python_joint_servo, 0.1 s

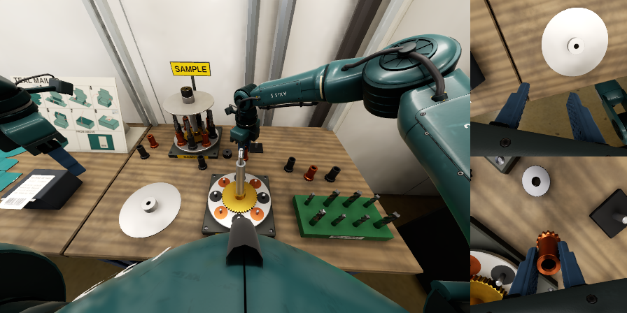R joints 105 2 -126 67 -60 65 -4, 533 -13 78, 0 0 -100, 83 -55 0, 26. L joints 146 86 -126 124 -75 104 9, 320 370 232, 0 0 -100, -50 -87 0, 50. Torso joints 409. Base. Camera 110 3 488, 69 3 -72, 4 -100 0
right.servo_j([1.828, 0.039, -2.201, 1.166, -1.042, 1.141, -0.062])
right.gripper.move(0.026)
left.servo_j([2.545, 1.498, -2.192, 2.163, -1.316, 1.821, 0.156])
left.gripper.move(0.050)
torso.move(0.409)
base.move(0.000, 0.000, 0.000)

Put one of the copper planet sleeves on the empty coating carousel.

right.servo_j([1.912, 0.037, -2.174, 1.301, -1.032, 1.141, 0.050])
right.gripper.move(0.000)
